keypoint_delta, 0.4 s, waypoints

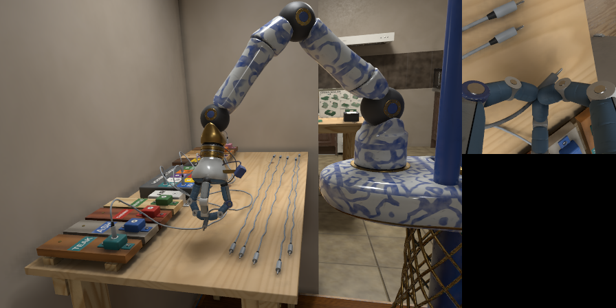R -79 325 712, -13 91 -40, -90 -28 -34, 2, tips 0 -10 132, 6 3 129, -8 6 133. Base. Camera 395, -1 23 97, 100 6 0

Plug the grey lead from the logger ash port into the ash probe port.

R472451470482515571495520564t500505497i498499500m506495496 B500500500
